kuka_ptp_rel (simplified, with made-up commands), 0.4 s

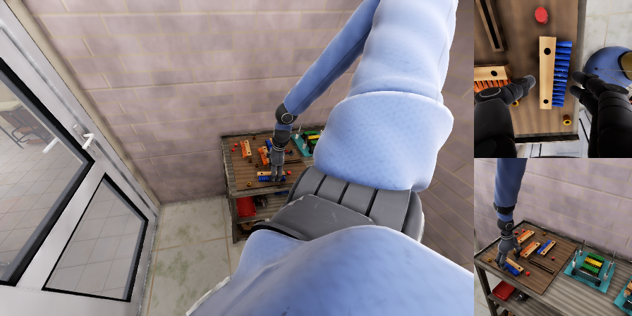R joints -18 124 -35 132 -28 -4 -12, 362 -609 59, 0 1 -100, -71 70 0, 66, tips 0 -45 176, 15 43 178, -15 44 178. Torso joints 716. Base. Head -46 44. Camera 110 -67 734, 49 -51 -70, -72 -69 0

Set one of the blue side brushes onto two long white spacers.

PTP_REL {A1 -1.68, A2 -2.05, A3 1.10, A4 -0.81, A5 -0.52, A6 -1.54, A7 -0.43}
